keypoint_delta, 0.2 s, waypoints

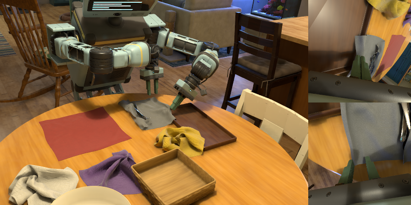R 25 671 1387, 9 98 -16, -86 0 -50, 30. L 121 666 1227, -56 76 -33, -66 -65 -38, 0. Base. Camera 717, 2 47 88, 100 -5 0

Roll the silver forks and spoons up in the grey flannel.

R517506503502500500502500500 L500500500503503501497497498 B500500500
